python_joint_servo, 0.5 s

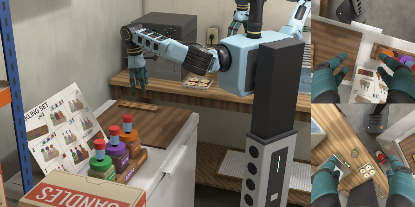R joints -8 133 37 119 -41 88 136, 347 -219 358, 0 0 -100, 0 100 0, 112, tips 19 -66 131, 19 66 131, -19 66 131, -19 -66 131. L joints 69 138 -57 119 -62 105 127, 164 508 294, -9 -10 -99, -76 65 0, 69, tips 19 43 131, 19 -43 131, -19 -43 131, -19 43 131. Torso joints 736. Base. Camera -1202 1355 905, 76 -51 -40, -56 -83 0
right.servo_j([-0.139, 2.323, 0.651, 2.072, -0.719, 1.532, 2.368])
right.gripper.move(0.112)
right.move_thumb(0.019, -0.066, 0.131)
right.move_index(0.019, 0.066, 0.131)
right.move_middle(-0.019, 0.066, 0.131)
right.move_ring(-0.019, -0.066, 0.131)
left.servo_j([1.208, 2.416, -0.989, 2.073, -1.087, 1.834, 2.218])
left.gripper.move(0.069)
left.move_thumb(0.019, 0.043, 0.131)
left.move_index(0.019, -0.043, 0.131)
left.move_middle(-0.019, -0.043, 0.131)
left.move_ring(-0.019, 0.043, 0.131)
torso.move(0.736)
base.move(0.000, 0.000, 0.000)

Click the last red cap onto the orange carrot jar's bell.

finish()
